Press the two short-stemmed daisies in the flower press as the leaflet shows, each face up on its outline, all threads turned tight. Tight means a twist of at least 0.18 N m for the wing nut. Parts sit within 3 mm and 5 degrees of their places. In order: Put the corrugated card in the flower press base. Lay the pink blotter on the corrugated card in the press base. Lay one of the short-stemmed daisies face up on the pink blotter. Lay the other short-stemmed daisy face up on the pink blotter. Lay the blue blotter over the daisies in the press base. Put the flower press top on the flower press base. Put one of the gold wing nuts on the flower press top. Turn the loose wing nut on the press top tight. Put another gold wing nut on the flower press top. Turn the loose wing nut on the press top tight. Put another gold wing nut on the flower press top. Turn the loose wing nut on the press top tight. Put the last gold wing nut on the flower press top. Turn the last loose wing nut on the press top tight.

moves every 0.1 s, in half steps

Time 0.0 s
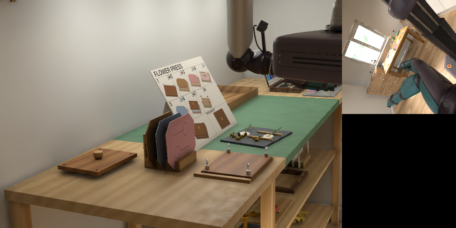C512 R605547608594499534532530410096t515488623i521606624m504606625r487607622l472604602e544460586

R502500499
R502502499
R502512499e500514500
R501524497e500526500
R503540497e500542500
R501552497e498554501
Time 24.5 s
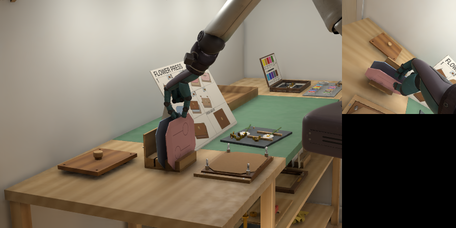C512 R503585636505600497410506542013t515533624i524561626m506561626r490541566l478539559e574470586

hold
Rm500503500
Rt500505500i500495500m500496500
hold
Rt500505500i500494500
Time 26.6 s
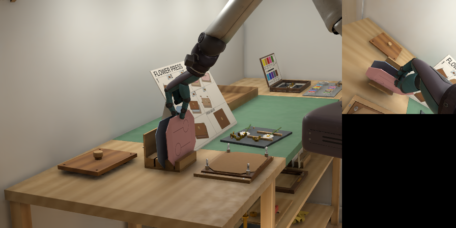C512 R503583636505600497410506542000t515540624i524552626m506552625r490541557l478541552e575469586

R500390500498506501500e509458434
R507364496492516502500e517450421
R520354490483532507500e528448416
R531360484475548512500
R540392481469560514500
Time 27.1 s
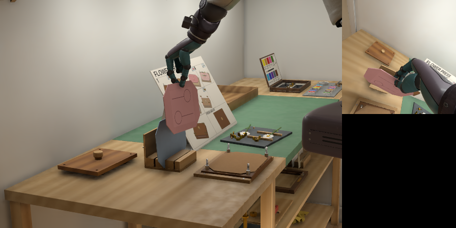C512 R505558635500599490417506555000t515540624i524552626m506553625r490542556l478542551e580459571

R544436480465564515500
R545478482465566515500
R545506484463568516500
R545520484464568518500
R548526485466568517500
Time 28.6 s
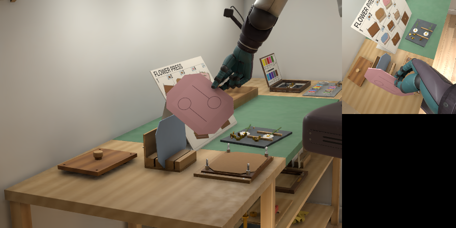C512 R531563625428565476528559576000t515540624i524552626m506553625r490542556l478542551e590452558

R559546488463568516500
R561554487465568515500
R563560486465568515500e486508523
R563566486465566515500e483512533
R563568486466568517500e481516540
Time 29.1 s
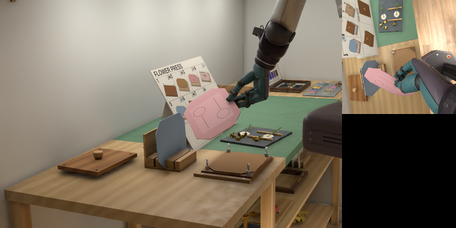C512 R542573623415553500548579539000t515540624i524552626m506553625r490542556l478542551e588453561

R564570484466568517500
R564574482466566517500
R564578482467564515500
R556576484471556513500
R546564487476548510500
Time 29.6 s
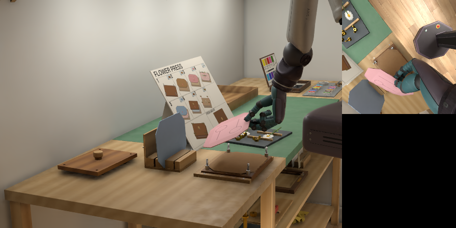C512 R555589621416546528547588495000t515540624i524552626m506553625r490542556l478542551e584459573

R532548490482534508500
R521530493489522506500
R513516494
hold
R504502499498502501500
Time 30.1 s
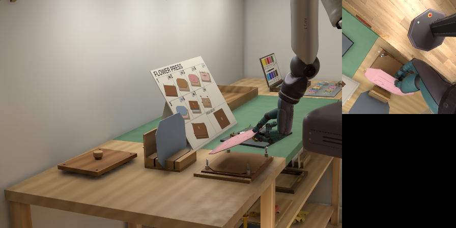C512 R559595620419546538541589481000t515540624i524552626m506553625r490542556l478542551e580463579

R502500499
hold
hold
R500506500
R499516503497500499500
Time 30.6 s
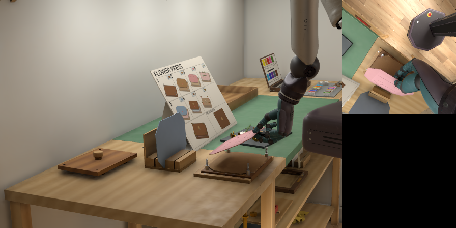C512 R559596621420546538541589480000t515540624i524552626m506553625r490542556l478542551e580463579

R495530504
R493538504497500497500
R497538503497500499500
R500536500
R508534498
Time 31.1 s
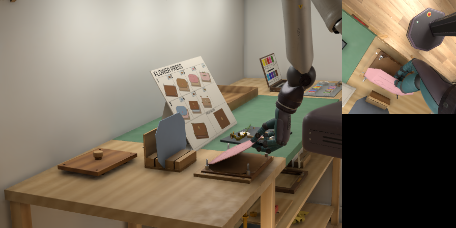C512 R558604621420548537542588478000t515540624i524552626m506553625r490542556l478542551e575469585

R513536494
R513534494
R513532494
R509524495
R507518496t501510497i499495498m500494497r499501500
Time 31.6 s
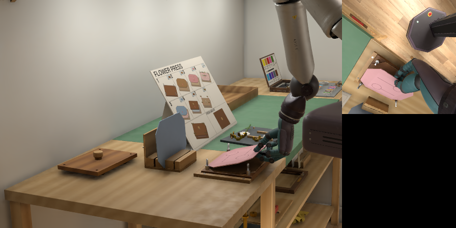C512 R560610620420547537542588478000t515540624i524552626m506553625r490542556l478542551e570476590

hold
hold
hold
R502500499
hold
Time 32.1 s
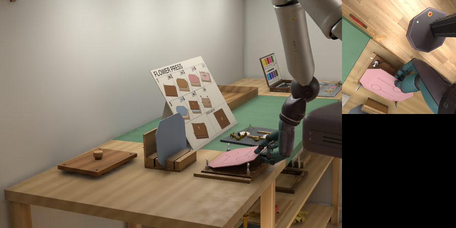C512 R560611620420547537542588478000t515540624i524552626m507553625r490543556l478542551e569477591

hold
R500500500t503519492i497490496m499489494r500500501l500500501
R497498499t505532484i495484493m498483490
Rt506537479i495481490m497481487
Rt504528486i498484493m497485491
R502500499t501509497i503493498m500495498
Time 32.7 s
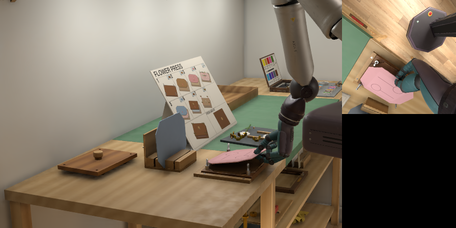C512 R560611620420547537542588478000t515542623i521553626m507552625r490543557l478542552e569477591

Rt500498500i501501500m500501500
Rt499496500i502503500m500503500
Rt499496500i501505500m500504500
Ri501503500m500503500
Rt500499500
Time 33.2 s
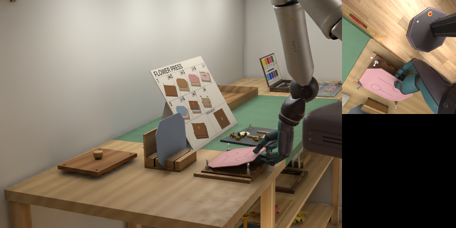C512 R560611620420547537542588478005t515537624i523557626m508557625r490543557l478542552e569477591

Rt500501500
Rt500501500
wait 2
Rt500503501i501494500m499494500r500498509l501497508
hold
Rt500504500i500494499m499494500
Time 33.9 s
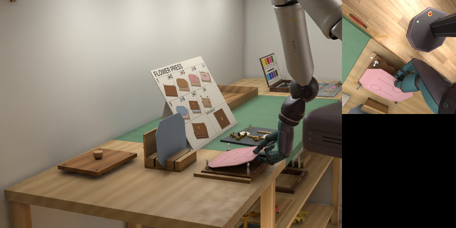C512 R560611620420548537542588478000t514538625i524553626m507553626r490540565l479539559e569477591

Rt501503499m499499499
Rt501508497i499496498m499497498r500500499l500500499
Rt502512496i498494498m499496497r500500497l501500497
Rt502513495m500495497
Ri498493497m500494497r500500497l501501497
Rr500500497
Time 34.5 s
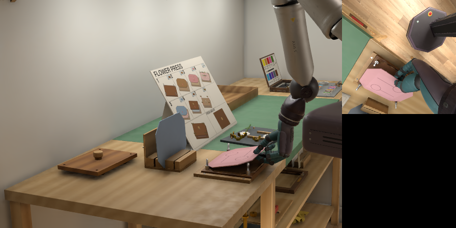C512 R560611620420547537542588478000t515540624i524552626m507553625r490541562l479539556e569477591

Rt501511496l501501498
Rr500501497l500500498
hold
Rt502515494i498492497m499493496r500501497l500500498
R501498497t504527487i496486494m498487493r500501498l500501499
Rt506538478i494479490m498481489l500501499
Rt506538478m500481488r500501499l500501499
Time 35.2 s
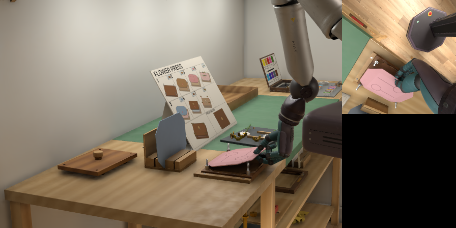C512 R560611620420547537542588478000t513541624i523552626m502552625r490542557l478541552e569477591

R503500497t505530485i497484493m503485491
Rt501510496i498495498m499494497
Rt499499500i499501500m497501500r500499500l500499501
Rt500497500i500504500m498503500
Rt500497500i500504500m498504500
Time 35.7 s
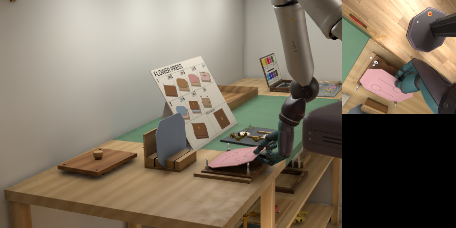C512 R560611620420547537542588478000t513539624i523554626m502554625r490542557l478540552e569477591

hold
Ri500504500r500500501
hold
hold
hold
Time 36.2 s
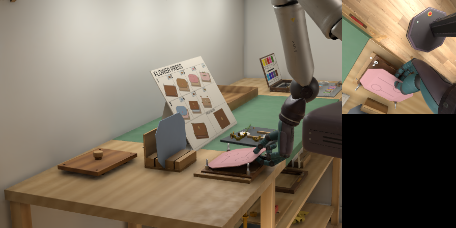C512 R560611620420548537542588478006t513537624i523559626m501557625r490542558l478540553e569477591

R529504487
R557506474499502496500
R573496464491502484500e513486496
R567478466485500471500m501500500r500500501l501500502e534450468
R546458479487500473500t501499501m503500500r500500503l501499504e551428448
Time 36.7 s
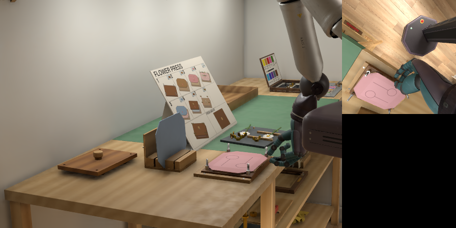C512 R570610614425557534550582473006t513537624i523559626m502557625r490541559l478540554e570475590

R527444492i501500500m504501500r500500504
R512436498r500500504l500500504
R504434501t501499500m502501500
R500452500r500500502l500500502
Rr500500502
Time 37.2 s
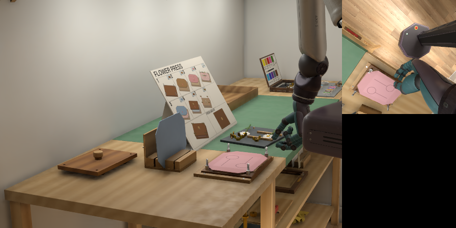C512 R573599614428561534554579472008t515535625i524559626m506558625r490541564l478539559e582462578

hold
Rr500499501
Rr500499501
hold
Rt500499500i500502500
Rt500489502i500514502m500494494
Rt500472502i499530502m499483475
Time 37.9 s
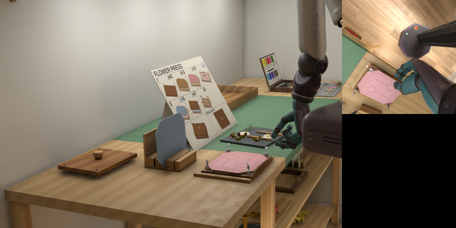C512 R572599614428561534554579472012t515532625i524563626m506557624r490540566l478539559e583461577

Rt500461499i496538499m500485460
Rt501464497i493532496m500494460
Rm501500477
Ri495507498
Rm501501496
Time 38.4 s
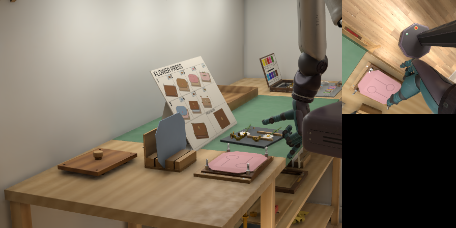C512 R572599614428561534554579472070t516489623i517606624m506542577r490540566l478539559e583461577

hold
R503488501502498499500t499515501i499489501
R504468505502494499500t500517499i500488501
R507462521507482496500t499515497i500488499
R512474544513464489500t500510491i500488490
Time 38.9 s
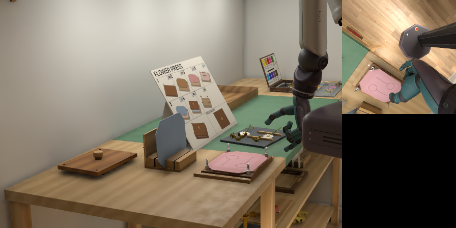C512 R573595615428561532556579475048t515505622i515592625m507544574r490540566l478539559e584459574

R515494569522448485500t501511484i501487482
R516508583526438481500t500507489i501490485
R515514588527434481500t500504492i501498493
R513516588529432478500t500502499i500499501
R513516588529432478500t500508499i500494500m500500498r500500498l501500499
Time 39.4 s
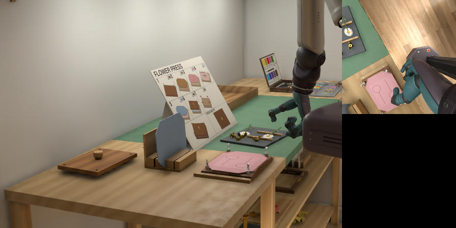C512 R575596630426567512568572515031t516515608i516578609m507544574r490540566l478539559e584462581

R512514591529432478500t500502500i500497499m499500500r499500500l501500500
R512512591529432478500t500506499i501494497m500500498r500500498l500500499
R509512589529432480500t500497499i500503499m500500501r500500501l500500501
R509512589529432480500
R507512588529432480500
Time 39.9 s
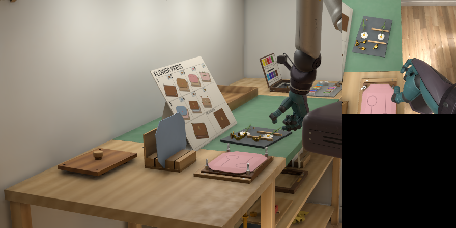C512 R577600648436577492558555560026t516518607i516576607m506544573r490540565l479539559e589468593

R507512588529432478500m500500501
R504512587529432478500
R502510587529432478500e541534550
R500510586529432480500e545536549
R500510586529432480500e547538548
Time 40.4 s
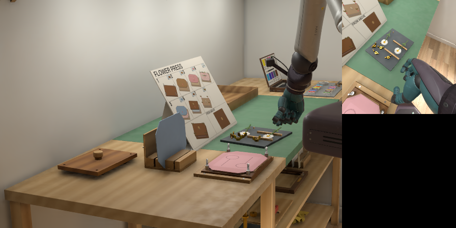C512 R579603666456588481527533591028t516517607i516577607m506544574r490540566l479539559e597474603

R499510584529432480500
R499510582529432480500
R498510580529432480500
R498512578529432480500
R498512578529432480500
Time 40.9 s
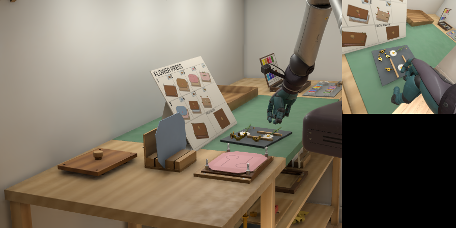C512 R579606684479596484482512598028t516517607i516577607m506544574r490540566l479539559e606483613

R496520575529434480500
R496530573527436481500
R497538562524442482500
R499538551520452485500
R498530534516466491500
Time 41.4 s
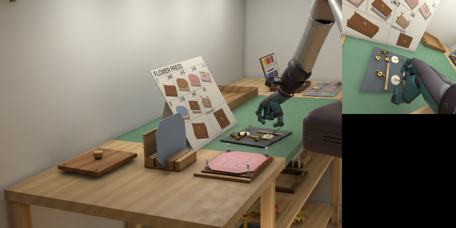C512 R579612699497600496443501582028t516517607i516577607m506544574r490540566l479539559e612496621

R500518521511480494500
R501508510506490498500
R499502503
hold
hold
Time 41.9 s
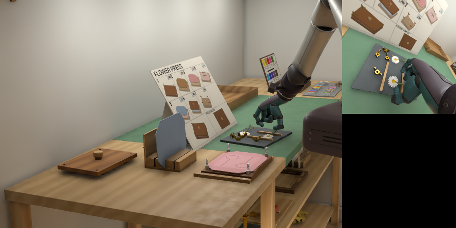C512 R579615702499600501435499576028t516517607i516577607m506544574r490540566l479539559e614500623

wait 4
R499498496
hold
hold
R499498496
hold
hold
hold
R501512497
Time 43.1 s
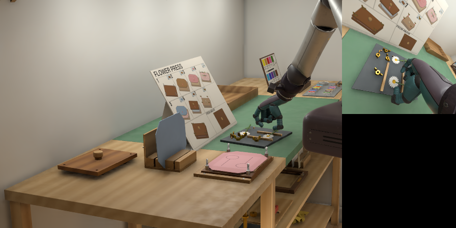C512 R579615702499600501435499576028t516517607i516577607m506544574r490540566l479539559e614500623

R501526496503500501500
R503534495
R503532495
R501526497
R499520498
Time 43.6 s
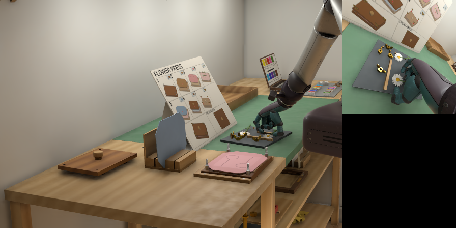C512 R579621701499600501435498576028t516517607i516577607m506544574r490540566l479539559e617505625

R499514498
hold
R501500497
hold
hold
Rt501513499i501488500
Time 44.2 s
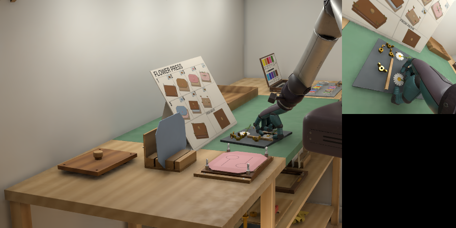C512 R579623701498600501435498576028t516517607i516576607m506544574r490540566l479539559e618506625

hold
Rt501507500i500497500
Rt500500499i500501499m500500498r500500499l500500499
Ri500500498m500500497r500500497l500500497
R499500498t500501499i500497499m500500497l501500497
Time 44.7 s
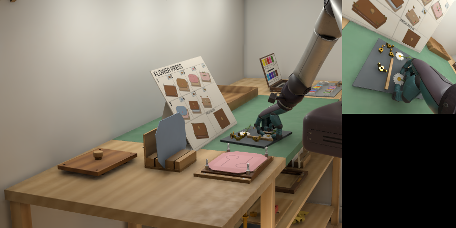C512 R579623701498600501435498576019t516523606i517571607m506544572r490540564l478539557e618506625

Rm500500497r500500497
Rt500503500i500497500m500500497r500500497l501501498
R501500497m500500497
Rm500500497r500501498l500501498
Rt501503499r500501498
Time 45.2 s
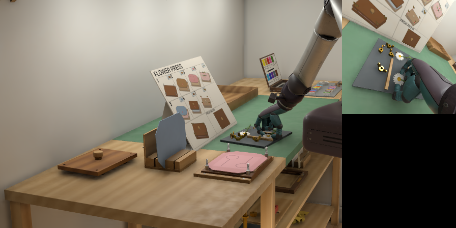C512 R579623701498600502435498576018t516524606i517570607m506544567r490541560l479540554e618506625

R499502498
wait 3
R499496498
R499486496
R498456492
R494428481
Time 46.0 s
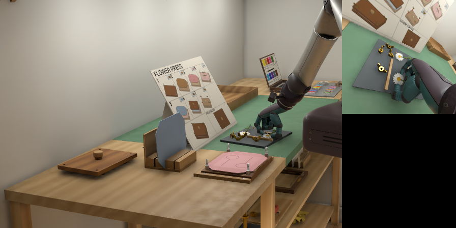C512 R579621701499600501435498576018t517524606i517570607m506544567r490541559l479540554e618505625

R480422443502496499500
R464438400500492500500i501497499
R451460366500490500500
R446472349499488498500
R444478344499486498500
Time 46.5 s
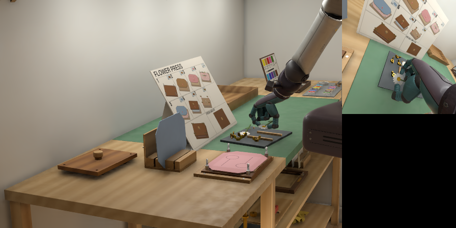C512 R572609683499600502432498573018t517524606i517570607m506544567r490541559l479540554e625490617

R442482342497486499500
R442486342497486499500
R442488342497486499500e553504488
R444492342498486501500e547516496
R444496342498486501500e535526506
